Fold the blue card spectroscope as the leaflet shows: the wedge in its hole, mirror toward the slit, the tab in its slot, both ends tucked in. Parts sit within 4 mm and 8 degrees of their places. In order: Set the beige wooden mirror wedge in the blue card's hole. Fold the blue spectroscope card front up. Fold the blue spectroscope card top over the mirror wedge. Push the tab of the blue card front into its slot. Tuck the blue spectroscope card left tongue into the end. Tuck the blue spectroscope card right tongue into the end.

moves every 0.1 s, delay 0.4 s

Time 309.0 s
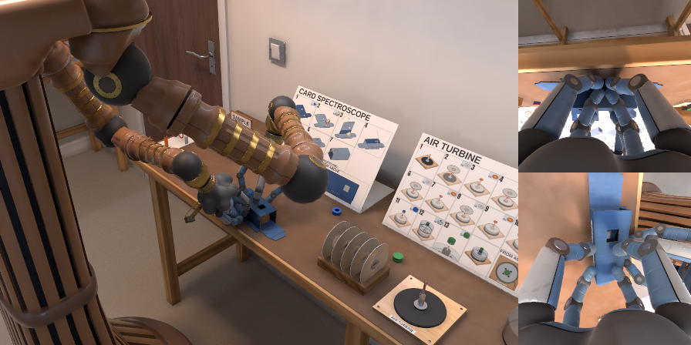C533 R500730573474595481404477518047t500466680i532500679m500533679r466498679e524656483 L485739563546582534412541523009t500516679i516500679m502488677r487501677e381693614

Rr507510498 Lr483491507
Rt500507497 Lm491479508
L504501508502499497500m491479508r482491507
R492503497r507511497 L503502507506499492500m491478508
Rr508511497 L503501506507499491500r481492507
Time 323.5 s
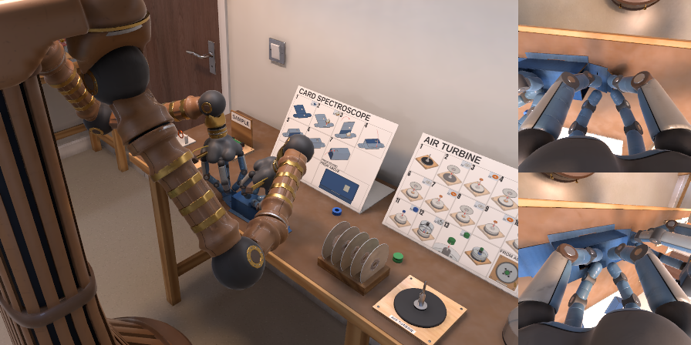C533 R498727567459582540507459591019t500482677i521500679m500520679r481499678e489680443 L476732589513598487401513497022t500521679i520500679m500479679r476505680e370689628

L502495497497500497500r496503502
Rt500469511r458501511 L490497509496500496500e478505501
L483501517495500495500
L482509517494500494500e460507500
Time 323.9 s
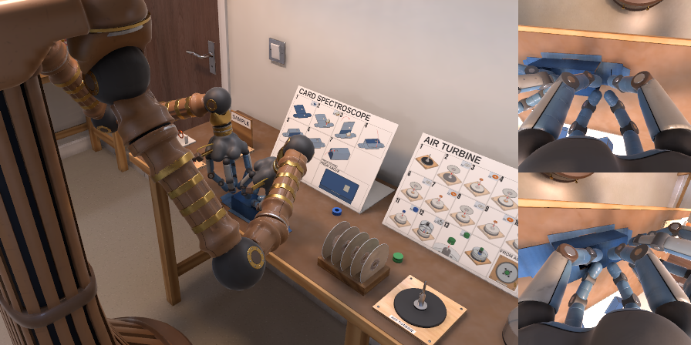C533 R498727567459582540507459591019t500482677i521500679m500520679r481499678e489680443 L480729585513598487401513498022t500521679i520500679m500479679r484496677e377688628

L484515514494500493500e460502506
Rr458502511 L487520512494500494500e463502503
L491522508494500494500e469505494
L499518500495500496500e484505491
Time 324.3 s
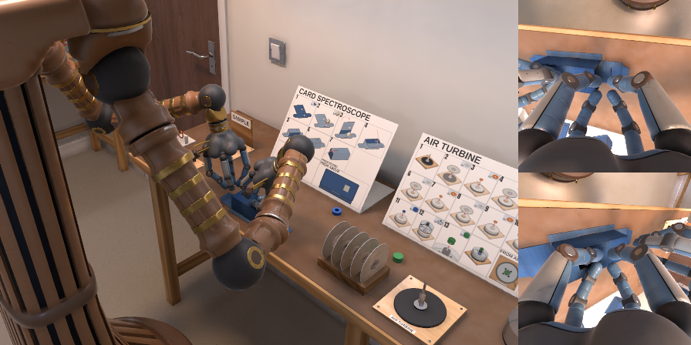C533 R498727567459582540507459591019t500482677i521500679m500520679r481500678e489680443 L478727587519596482402519497022t500521679i520500679m500479679r480500679e369690627

L505511495
Rt500470510 L506505494504501505500
Rr460498511 L505501495510500510500
L504500496512500513500
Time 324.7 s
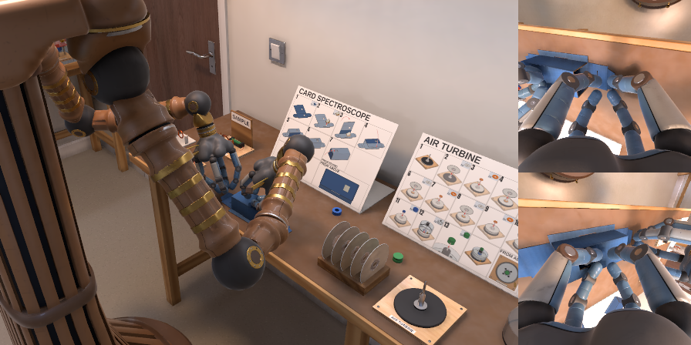C533 R498727567459582540507459591019t500481677i521500679m500520679r479501678e489681443 L473735592529592473404528495022t500521679i520500679m500479679r480500679e352692628

Rr461498511 L504500496513500513500
Rt500471510r461497511 L504500497513500513500
L503499496513500514500e550479514
L503500496514500514500e556469519
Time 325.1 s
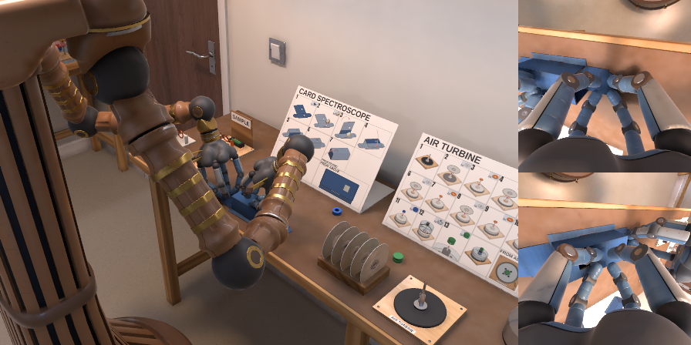C533 R498727567459582540507459591019t500481677i521500679m500520679r479502679e489680443 L475738590523595477403522497022t500521679i520500679m500479679r480500679e359691628

Rr462496510 L503497498508500507500e535471522
L499493501495500494500e492482527
Rt500472509r462495510 L495489505486500485500m503497502e459489532
L491486508483500483500e447490532
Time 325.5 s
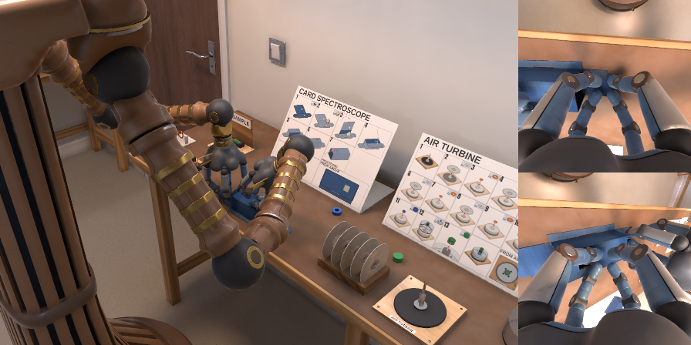C533 R498727567459582541507459591019t500481678i521500679m500520679r479502679e489680443 L475739589502600497400502499022t500521679i520500679m500479679r480500679e380684632

L490486508482500483500m500499500e443488529
Rr463494510 L489488509482501483500e439486526
Rt500473509 L488491510482501483500e437487520
Rt500474509 L488497510482500483500e436497505
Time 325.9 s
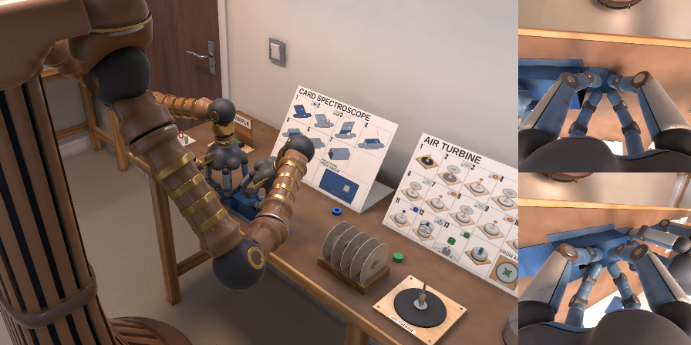C533 R498727567459582541507458591020t500481678i521500679m500520679r479502679e489680442 L476736590506600495400506499021t500521679i520500679m500480679r480500679e381675644

Rr463494510 L491502508484500484500e442506492
Rr464493510 L496502504491500490500
Rt500475509 L499500502
L501500500499500499500
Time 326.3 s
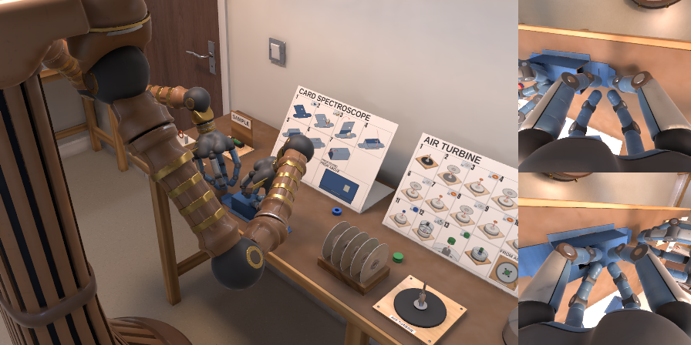C533 R498727567459582541507458591020t500480677i521500679m500520679r479501679e489680442 L472731593530591471405530495022t500521679i520500679m500479679r479500679e356669655

hold
Rt500476509r464492510
Rr465492510 L499499500
hold
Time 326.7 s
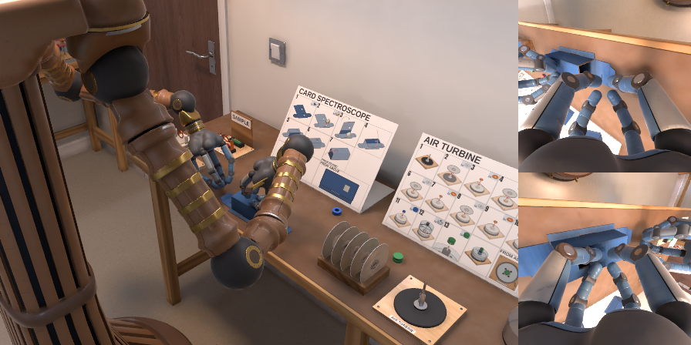C533 R498727567459582541507458591020t500480677i521500679m500520679r479501679e489680442 L470731594542580458410542490022t500521679i520500679m500479679r479500679e341671654

Rt500477509 L501501499503500503500
Rr465491510 L502504498507500508500
L503505497510500511500
Rt500478509r466491510 L503505497511500512500
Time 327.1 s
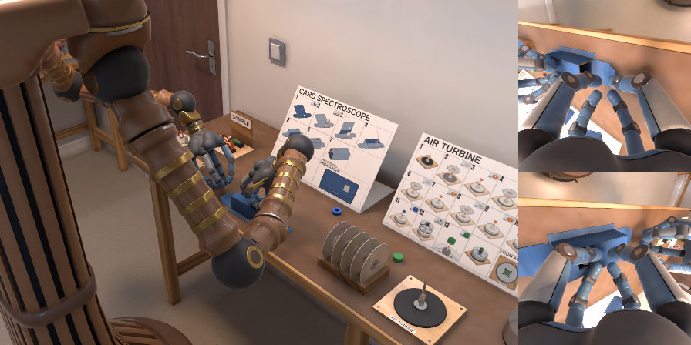C533 R498727567459582541507458591020t500480677i521500679m500520679r479501679e489680442 L470731594543580458410543489022t500521679i520500679m500479679r479500679e340671653

L504504497511500512500
Rr466490510 L503505497511500512500
Rt500478509 L504507497511500511500
L505511495511500510500
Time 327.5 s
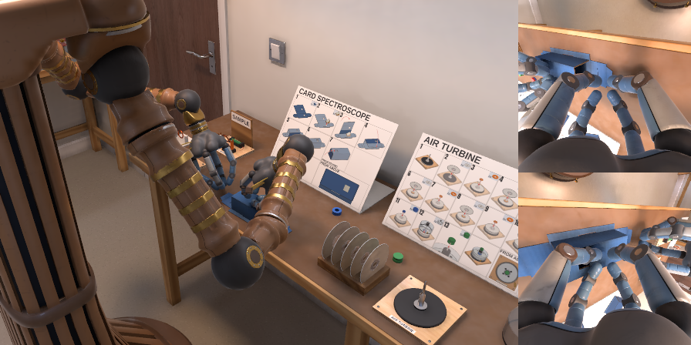C533 R498727567459582541507459591020t500480677i521500679m500520679r479501679e489680442 L470733594535587465406534493022t500521679i520500679m500479679r479500679e349669655

Rt500479509r467489510 L503510495508500507500
L501505498
Rr467488510
hold
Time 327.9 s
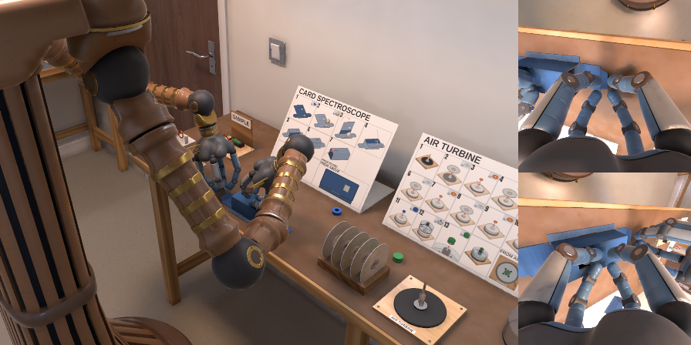C533 R498727567459582540507459591020t500481678i521500679m500520679r479501679e489680442 L471735594518596481402518498022t500521679i520500679m500479679r479500679e367666657

Rr467487510
L500503501499500499500
Rt500479508 L499507502497500497500
Rr467486509 L499507501495500495500
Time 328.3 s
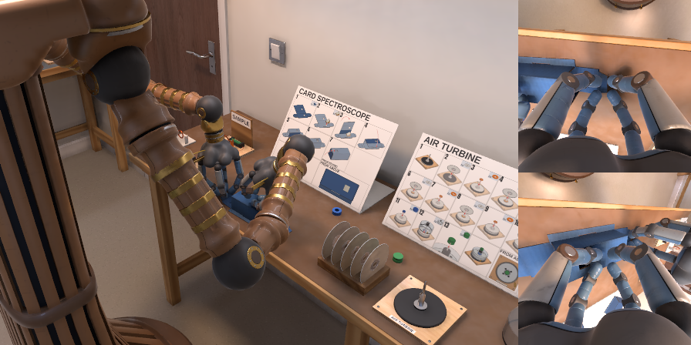C533 R498727567459582540507458591020t500481678i521500679m500520679r479502679e489680442 L472738593512598488401512499022t500521679i520500679m500479679r479500679e375666655

Rt500480508 L501503498495500495500
L502500497496500496500
L503499497496500496500
Rr467485509 L503498498497500496500
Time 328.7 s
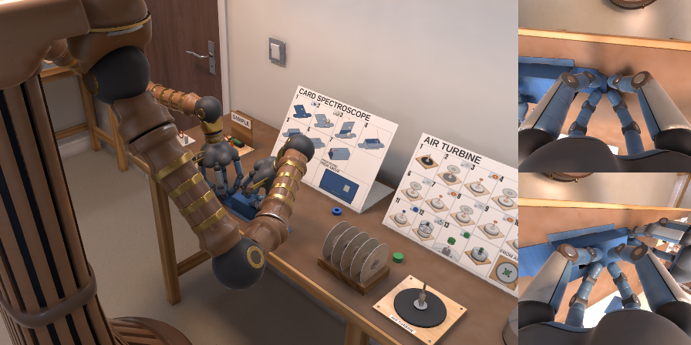C533 R498727567459582541507458591020t500481678i521500679m500520679r479502679e489680442 L472740593514598486401514498022t500521679i520500679m500479679r479500679e372667655

L503497497497500496500
L503498496496500496500e493502500
Rt500481507 L504498495496500496500
Rr468484508 L504498494496500496500t500497499r501497499
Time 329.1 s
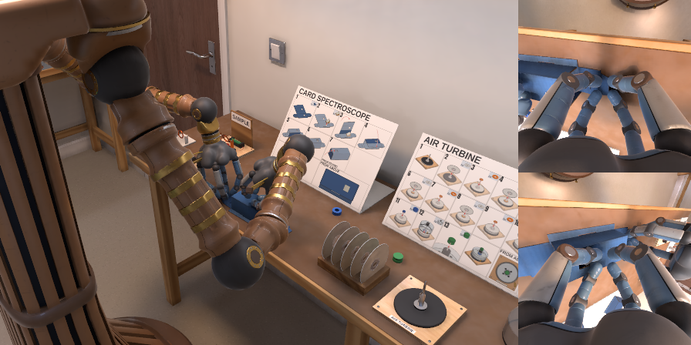C533 R498727567459582541507458591020t500481678i521500679m500520679r479501679e489680442 L473740592521596479402521497023t500521679i520500679m500479679r479501679e366669654

L504499494496500496500r502496499
L504498494497500497500t500496498r502495499
L505495493498500497500
Rt500482508r468484509 L506492493498500498500r502496499
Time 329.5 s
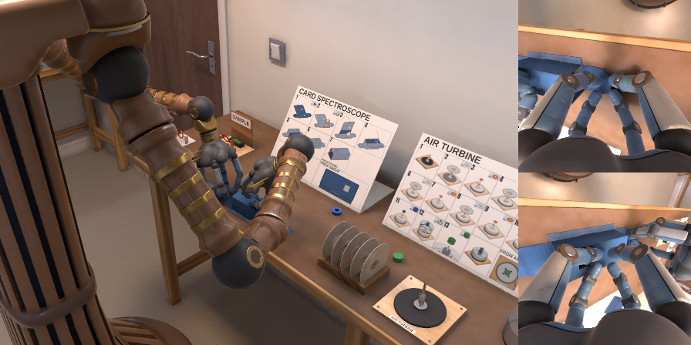C533 R498727567459582540507459591020t500481678i521500679m500520679r479501679e489680442 L474739592525593475403525496025t500523680i520500679m500479679r478503680e363669655

Rr468483509 L505489494
L506489494t500501500
L507489493t500501501
Rt500482507 L508490492
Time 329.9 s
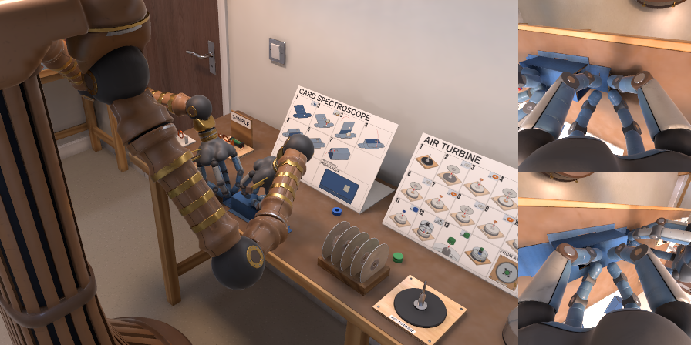C533 R498727567459582540507459591020t500481678i521500679m500520679r479501679e489680442 L475737590529591471404529495021t500520678i520500679m500479679r478501679e360670654

Rr469482508 L508491491t500501501
L508493491r500501500
L508494492
Rr469481508 L502493498499500498500r499502501
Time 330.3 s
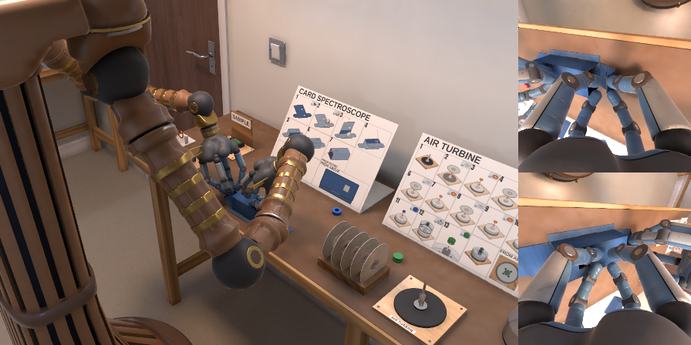C533 R498727567459582540507458591020t500481678i521500679m500520679r479501679e489680442 L478732588530591470405530495022t500520678i520500679m500479679r479499678e363670654

L491492508497500496500
L483496516495500494500e462500505
L480502519493500493500e453501502
Rt500483507 L480509519492500493500e452503497
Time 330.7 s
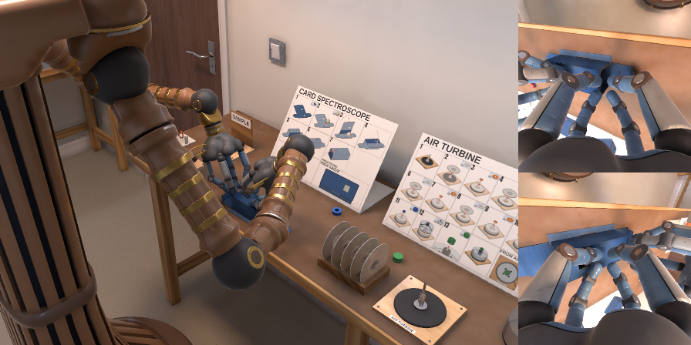C533 R498727567459582541507458591020t500481678i521500679m500520679r479501679e489680442 L481729584530591470405530495022t500521679i520500679m500479679r480498678e368670653

Rr469480508 L482512517493500493500e456503495
L488510512495500495500
L495505505
hold
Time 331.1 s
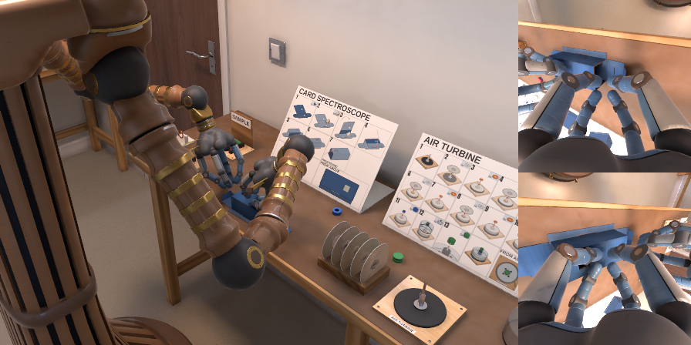C533 R498727567459582541507458591020t500481678i521500679m500520679r479501679e489680442 L477727588536587466407536493022t500521679i520500679m500479679r479500679e354670655

hold
Rr469479508
hold
Rr470479508
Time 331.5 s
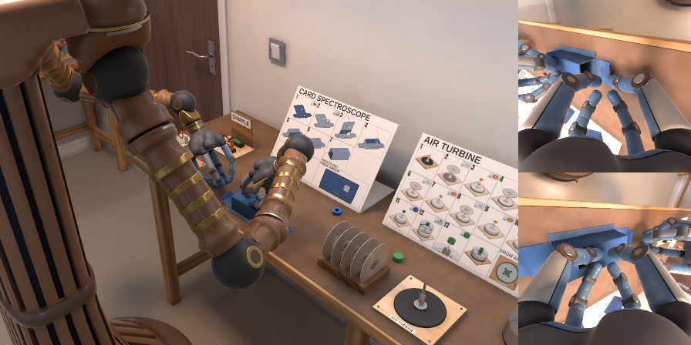C533 R498727567459582541507458591020t500480678i521500679m500520679r479501679e489680442 L471731595543580458410543489022t500521679i520500679m500479679r479500679e340671653

L501500499
Rt500484507
Rr470478508 L500501499
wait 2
L502507497499500499500t500503500i504500500m500497500r497500500
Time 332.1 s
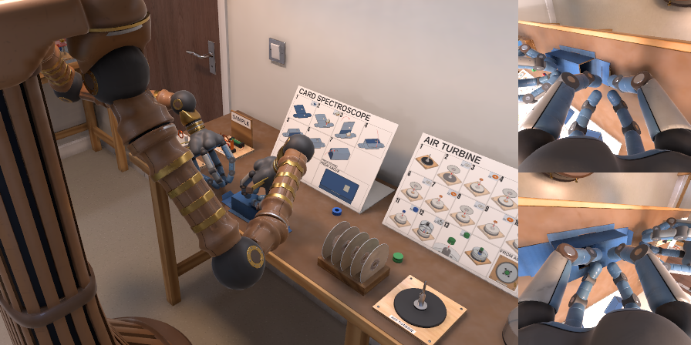C533 R498727567459582540507458591020t500480678i521500679m500520679r479501679e489680443 L471731595543580458410543489022t500521679i520500679m500479679r479500679e341671653

L504514494498500498500t500508500i508500500m500492500r492500500
L505516493498500498500m500493500
Rr470477508 L506514493
L506509494
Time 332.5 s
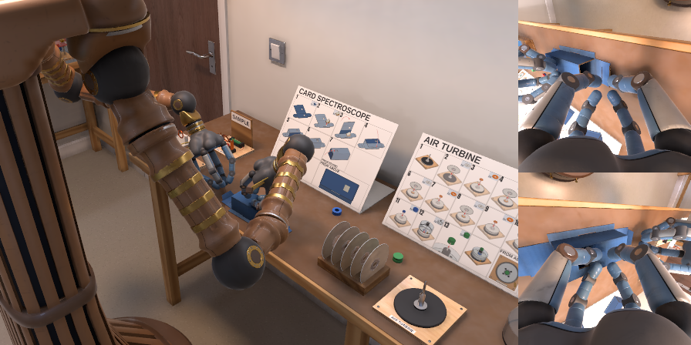C533 R498727567459582541507458591020t500480678i521500679m500520679r479501679e489680443 L471731594543580458410543489022t500521679i520500679m500479679r479500679e341671653

L506503495i501500500
Rt500485507 L506500494
L505500494
L505500495499500499500
